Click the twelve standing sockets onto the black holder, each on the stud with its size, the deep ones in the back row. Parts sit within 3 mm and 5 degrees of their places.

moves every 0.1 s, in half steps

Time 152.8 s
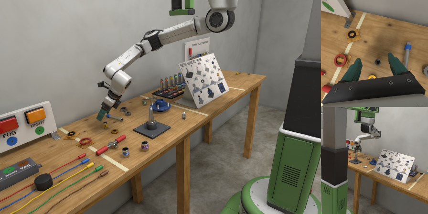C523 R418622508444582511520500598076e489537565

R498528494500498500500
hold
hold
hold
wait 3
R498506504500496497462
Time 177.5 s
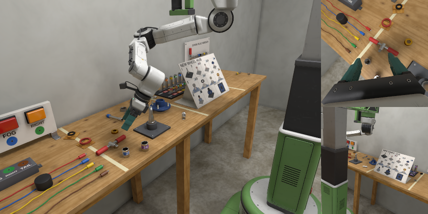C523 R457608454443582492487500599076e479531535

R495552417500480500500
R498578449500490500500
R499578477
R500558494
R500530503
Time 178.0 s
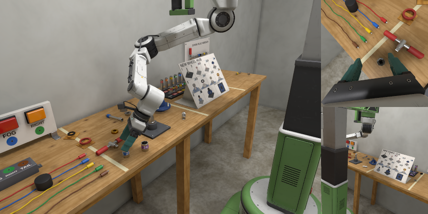C523 R456623441444582488478500598076e482541523

hold
hold
R500500500
hold
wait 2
R492512509500492497466
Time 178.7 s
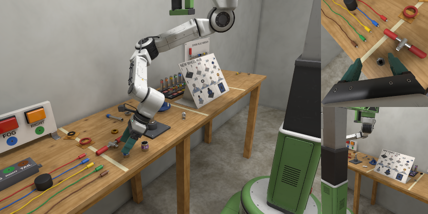C523 R456626441444582487478500598076e482542523

R485526516500484494500
R483540517502480493500e500502521
R491546511502480493500e502506511
R495544507502484496500
R497534503500492497500
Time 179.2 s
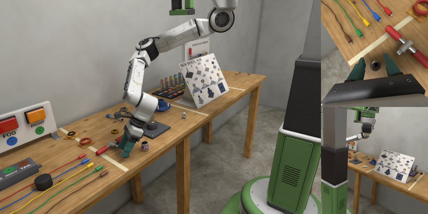C523 R453635444450584480463500593050e482543527

R500520500
R502506499
hold
R500498500500500500460
R500500500500500500460
R500500500500500500460
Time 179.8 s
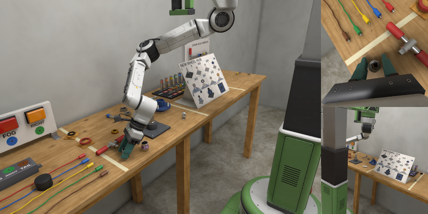C523 R453638444451585480462500593042e483545527

hold
R500500500500500500466
hold
hold
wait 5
R500472500
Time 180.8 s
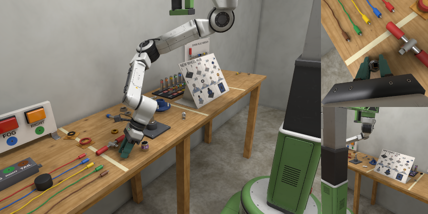C523 R453638444451585480462500593027e483545527

R501440502500502500500
R500410506500506500500e482444519
R500400513500508500500
R500406540500514500500
R501426568500522500500
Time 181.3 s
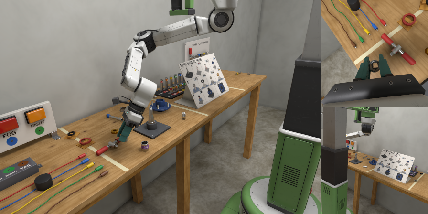C523 R453618448450585483468501595027e479533534

R499454594500530500500
R499480609502532499500e509484574
R500496619502534499500e514490578
R500500619500532500500e520492581
R501500618501532502500e524496580
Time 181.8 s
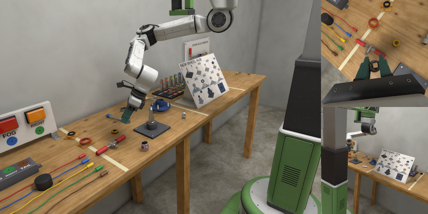C523 R453612476447585497495501600027e482528554

R501498618501532502500e527494577
R503500616502532499500e531496576
R501500618502532499500e535494578
R501500618500532500500e538488575
R503498619500532500500
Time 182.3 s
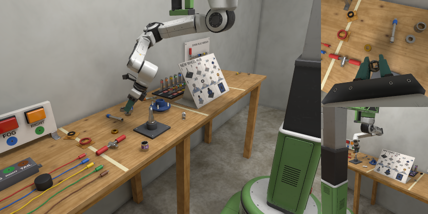C523 R453612507448585513524500597027e491526574

R503498616500532500500
R503500616500532500500
R504500618500532500500
R507498618502532499500e551486559
R510498616502532499500e551486553
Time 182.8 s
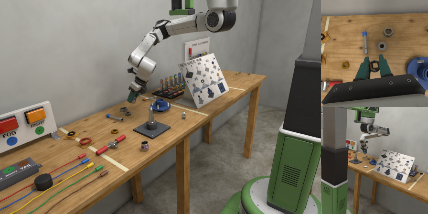C523 R454612538455585527551500586027e504524592

R514498614500532500500e556486552
R521500616500534500500e559488550
R527500614500534500500e562486550
R533498612501534502500
R537498610501534502500
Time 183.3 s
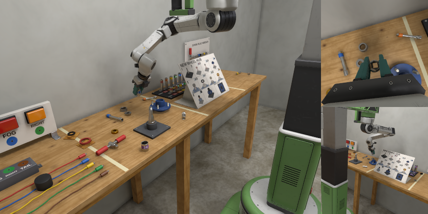C523 R460612567464585539574501567027e520521605

R543498608502534499500
R550500607502534499500e568490536
R555498603500536500500e567486532
R559498599500536500500e567486529
R565498597500536500500e570486526
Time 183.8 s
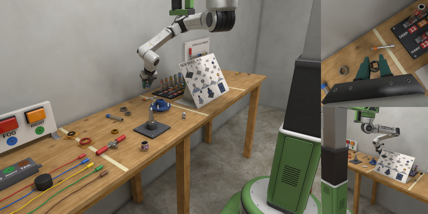C523 R473611595478585548591500540027e538518615

R571500595500534500500
R574498592500534500500
R577500586500534500500
R580498584502534499500
R583498581502532499500e573488511
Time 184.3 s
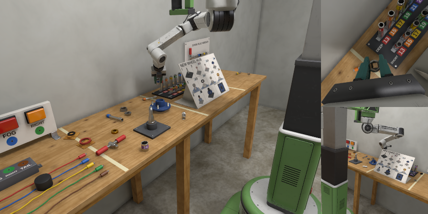C523 R493612619494585553599500510027e558516619

R583498581500532500500e568488505
R585498580500532500500e569488504
R585498580500534500500e567492501
R584500578500534500500e562494499
R583498581500532500500e557494496
